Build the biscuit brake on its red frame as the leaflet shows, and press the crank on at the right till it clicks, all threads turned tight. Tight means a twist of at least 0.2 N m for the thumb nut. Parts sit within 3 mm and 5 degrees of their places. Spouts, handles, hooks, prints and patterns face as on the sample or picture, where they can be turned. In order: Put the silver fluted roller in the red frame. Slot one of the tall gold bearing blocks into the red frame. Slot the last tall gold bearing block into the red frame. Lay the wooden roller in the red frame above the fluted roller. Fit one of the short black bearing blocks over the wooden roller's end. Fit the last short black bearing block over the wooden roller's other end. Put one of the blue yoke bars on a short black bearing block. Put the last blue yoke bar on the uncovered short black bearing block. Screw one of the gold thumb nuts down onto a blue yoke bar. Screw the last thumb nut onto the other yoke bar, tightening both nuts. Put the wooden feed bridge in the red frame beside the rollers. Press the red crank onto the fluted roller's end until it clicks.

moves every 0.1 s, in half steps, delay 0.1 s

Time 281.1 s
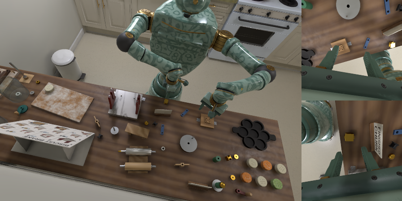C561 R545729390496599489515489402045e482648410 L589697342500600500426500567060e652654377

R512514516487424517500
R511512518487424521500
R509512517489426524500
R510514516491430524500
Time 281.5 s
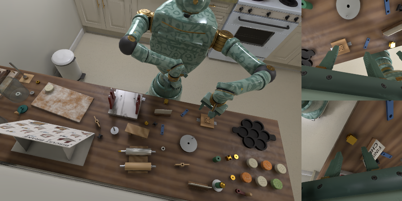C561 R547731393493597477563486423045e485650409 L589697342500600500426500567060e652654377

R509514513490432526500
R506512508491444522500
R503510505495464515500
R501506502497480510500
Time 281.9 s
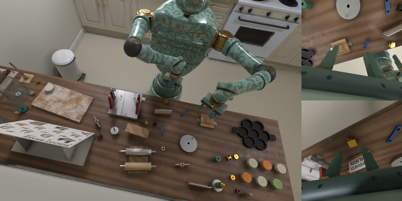C561 R549735396490593465593496464045e490652407 L589697342500600500426500567060e652654377

hold
hold
R500500500
R497510495
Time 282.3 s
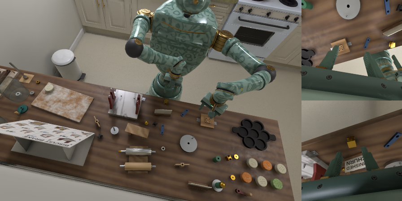C561 R549736396489592463596500473045e491652407 L589697342500600500426500567060e652654377

R495526490
R493548483
R492562477
R492560479501498498500
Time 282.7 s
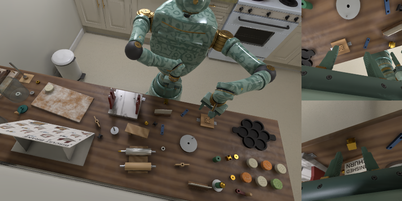C561 R548743393489592463596500472045e491660406 L589697342500600500426500567060e652654377

R493548483
R495532488
R498522493
R499510496
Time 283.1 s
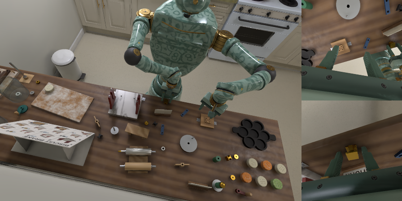C561 R547753389490593464596499473045e489667406 L589697342500600500426500567060e652654377

hold
hold
hold
R499500502499500502460
R499500502499500502460
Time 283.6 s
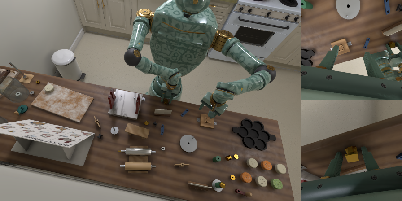C561 R547754388490593463596499473045e489668406 L589697342500600500426500567060e652654377

R500498500500500500460
R500498500500500500490
R500498500500500500490
R499500502500500500490
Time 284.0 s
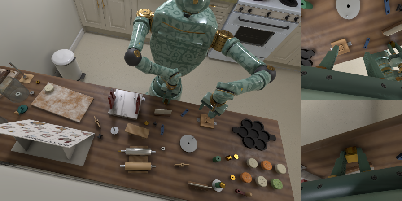C561 R547754388490592463596500473025e490668406 L589697342500600500426500567060e652654377

hold
hold
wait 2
R502488501
R502476501500502500500
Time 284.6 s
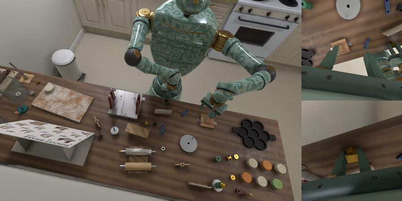C561 R547753389490592463596500473025e490667406 L589697342500600500426500567060e652654377

R500460500499504498500
R500450500496510493500
R498460499487528481500e477486506
R496480499480544469500e469506507
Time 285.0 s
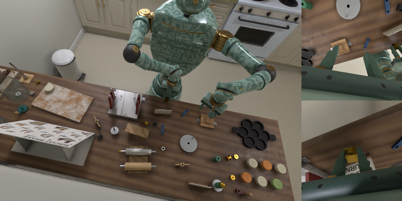C561 R547744388492591460592492463025e487662407 L589697342500600500426500567060e652654377

R492492500478552462500
R490496499479552458500
R490500499480552456500
R487502500482552457500
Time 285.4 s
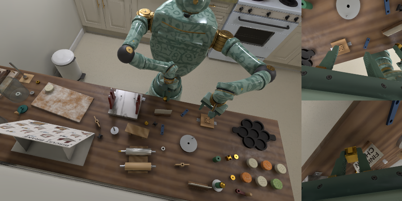C561 R545743388502585448564459435025e478667409 L589697342500600500426500567060e652654377

R489502501483550453500
R492500500483546451500
R489500501486546450500
R489502501488546448500
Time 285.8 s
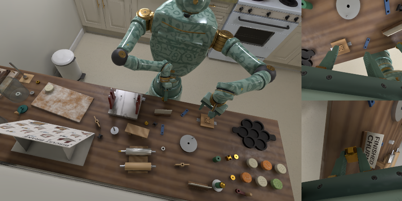C561 R543744387510578438523437426025e471675413 L589697342500600500426500567060e652654377

R489500501489544447500
R489498501490540445500
R489498501490540443500
R489500501492538443500e465556554
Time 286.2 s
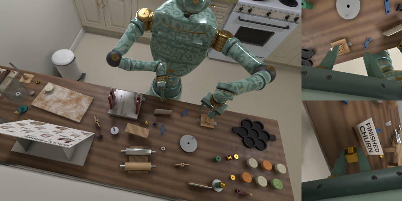C561 R540744387519566427465435433025e459693425 L589697342500600500426500567060e652654377

R489498501493536441500e467548555
R489496503493534439500e469544560
R489496503494532438500e471542562
R489498503496528438500e475538561
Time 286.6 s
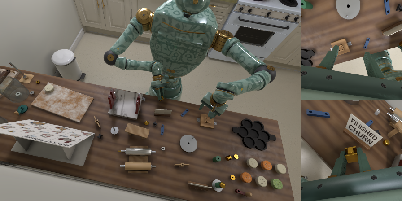C561 R537743387526552419424459450025e452703438 L589697342500600500426500567060e652654377

R489500501497526441500e478534558
R492500500497522443500e486528554
R494500500499516456500e492522541
R498500501500510473500
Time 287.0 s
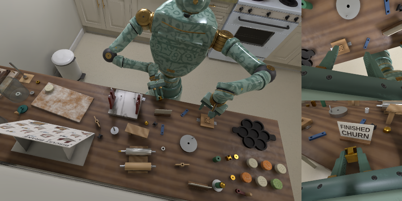C561 R535743387531540414407495464025e448709449 L589697342500600500426500567060e652654377

R499500502500504487500
hold
R500500500498500499500
hold
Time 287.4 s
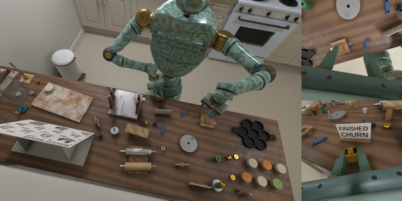C561 R535744387531538413406500466025e448711451 L589697342500600500426500567060e652654377

hold
R501504502
R501512502
R501520502
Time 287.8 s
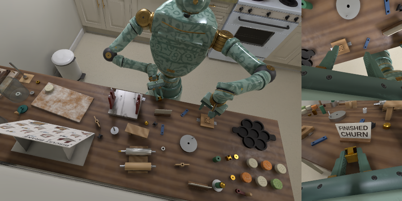C561 R535745387531538413406500466025e448711451 L589697342500600500426500567060e652654377

R501524502e504504499
R499520502
R499512502502500501500
R501506502502500501500
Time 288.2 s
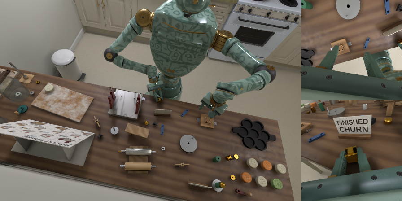C561 R535749387531538413406500466025e449712451 L589697342500600500426500567060e652653377

hold
R500498500
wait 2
R500500500
R500502500
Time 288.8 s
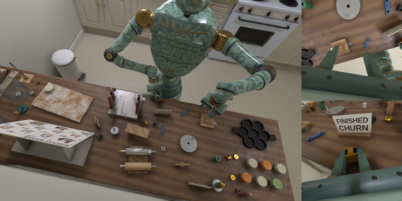C561 R535750387531539413406500466025e449712451 L589697342500600500426500567060e652654377

R501504502
R501504502
R500498500
hold
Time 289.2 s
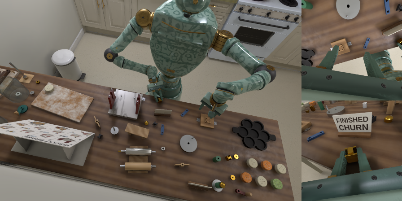C561 R535750387531538413406500466025e450713451 L589697343500600500426500567060e652654377

hold
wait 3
R499500502500500500514
hold
hold
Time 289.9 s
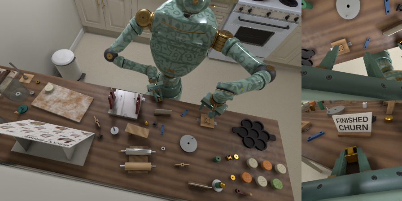C561 R535750387531539413406500466037e449713451 L589697342500600500426500567060e652654377

hold
hold
hold
hold
R502490501
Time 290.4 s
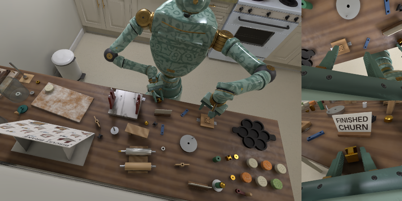C561 R535750387531539413406500466039e449713451 L589697342500600500426500567060e652654377

R502478501
R500460500
R500450500500498506505
R505456504508490528500e498466460
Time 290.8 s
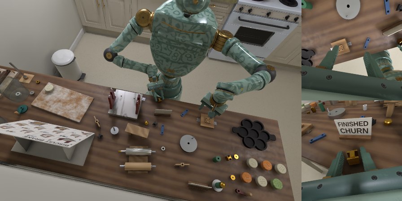C561 R535744387531539413406500466039e448710450 L589697342500600500426500567060e652654377

R510468509518480549500e508450431
R514476515524472558500e516440419
R518478518526466558500e525432418
R518476518527462556500e531424418
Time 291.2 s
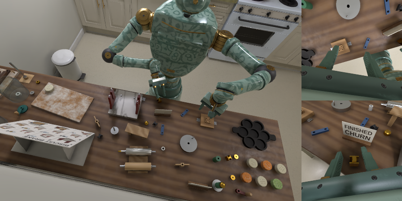C561 R537738389528557422415477452044e450702439 L589697342500600500426500567060e652654377

R516474517528460552500e536412421
R516474515531458549500
R514474510532454547500
R502482499531452543500
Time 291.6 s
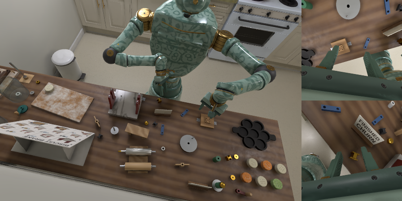C561 R541732393520582447452461421044e459678420 L589697342500600500426500567060e652654377

R491490489532450539500
R484502485534448533500e517466486
R478512483536446527500
R477518485537446524500
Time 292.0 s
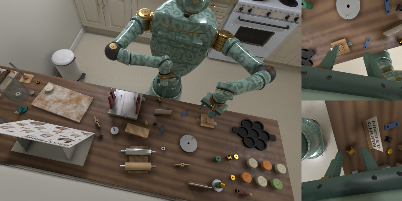C561 R540731391510595471492471405044e463670417 L589697342500600500426500567060e652654377

R479518487533450521500
R485514493525462514500
R490510497517476507500
hold
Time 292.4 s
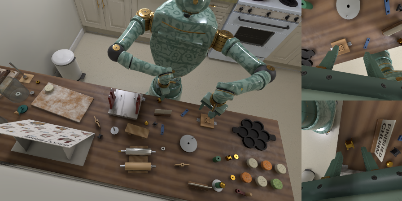C561 R536735388501600497529496404044e467669414 L589697342500600500426500567060e652654377

hold
R499500502500498500500
hold
hold
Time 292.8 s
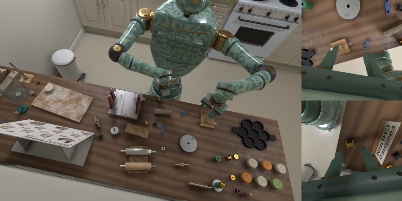C561 R535735388500600500534500406044e468670414 L589697342500600500426500567060e652654377

R501510502
R501522504499502502500
R500538506
R502548507498502499500
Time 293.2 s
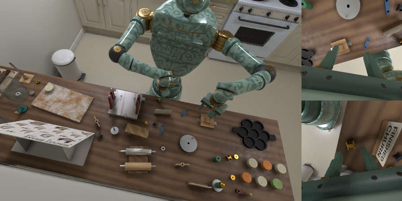C561 R535738388500600500534500406044e468671414 L589697342500600500426500567060e652654377

R501546504498502499500
R499538502
R501528502
R502518501
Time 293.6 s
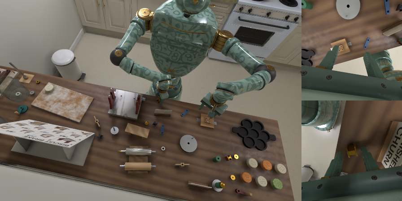C561 R535748389500600500533500405044e469678414 L589697342500600500426500567060e652654377

R500508500
hold
hold
hold
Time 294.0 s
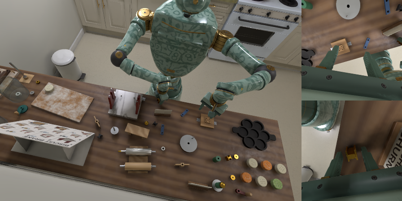C561 R535750389500600499533500406044e469680414 L589697342500600500426500567060e652654377

R499498502500500500460
R499498502500500500460
R500498500500500500461
hold
hold
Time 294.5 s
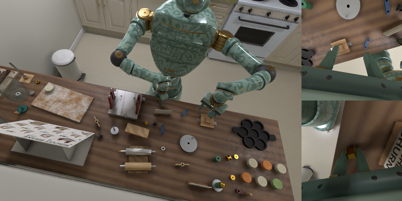C561 R535750389500600500533500405021e469680414 L589697342500600500426500567060e652654377

hold
R501490502 L501510498500504500500
R501480502 L502524494500512500500
R500464500 L502544488500520500500
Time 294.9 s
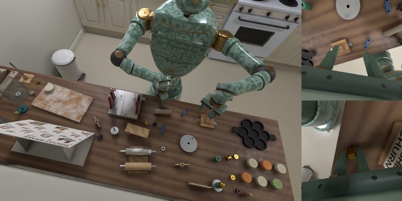C561 R535748389500600499533499406021e469679414 L589699342500600500429500570060e652655377

R501450504 L501560482500528500500
R502442521 L502570480500532500500
R506440544 L502574480499534502500
R507450565 L501574482498534501500
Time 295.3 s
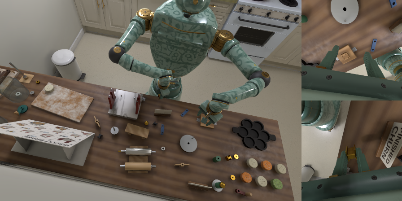C561 R535738392500600499533499406021e468672414 L590712338500600501444500583060e651663376

R509460580e491468503 L502574480498534501500
R509462582 L502570480498532501500
R507460573 L501566482500530500500
R505468554 L500548485498522499500
